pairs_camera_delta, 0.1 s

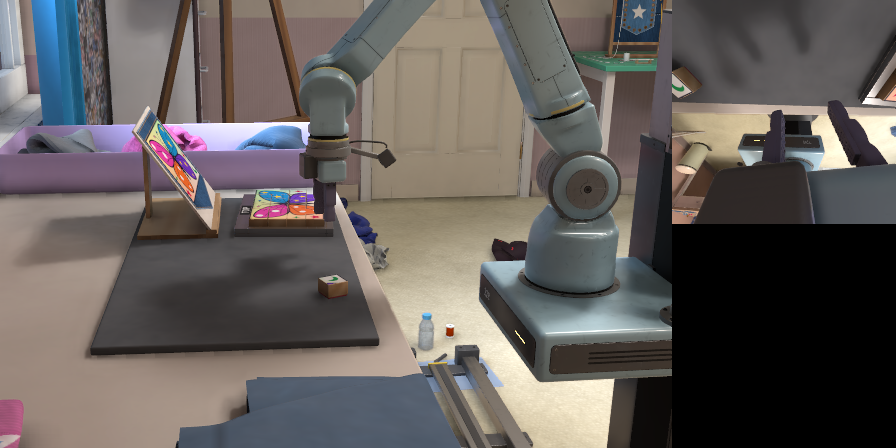R -12 -18 1390, 0 97 24, -31 -23 92, 44. Camera 482, 1 -96 -30

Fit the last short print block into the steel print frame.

position x=+7 y=+26 z=-62 rotation rx=+1.1 ry=-4.3 rz=-1.0
